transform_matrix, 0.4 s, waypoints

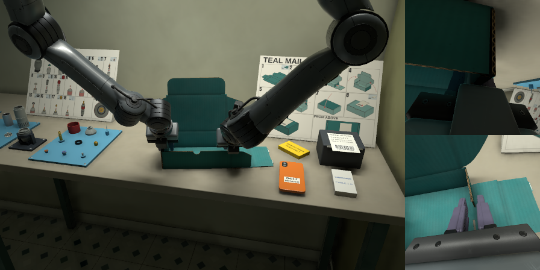R 239 -215 51, 75 -6 -66, -8 -100 0, 20. L 286 -5 33, 59 -3 -81, 8 100 2, 28. Base. Camera -628 -66 543, 89 -6 -46, -8 -100 -2
right matrix: 0.660 -0.076 0.748 0.239 -0.049 -0.997 -0.058 -0.215 0.750 0.002 -0.661 0.051; gripper: 0.020
left matrix: -0.803 0.080 0.590 0.286 0.077 0.997 -0.030 -0.005 -0.591 0.021 -0.807 0.033; gripper: 0.028
base: 0.000 0.000 0.000

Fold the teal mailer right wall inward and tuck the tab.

right matrix: 0.651 -0.076 0.755 0.225 -0.044 -0.997 -0.062 -0.213 0.758 0.007 -0.653 0.062
left matrix: -0.808 0.080 0.584 0.286 0.076 0.997 -0.032 -0.005 -0.584 0.018 -0.811 0.032; gripper: 0.000
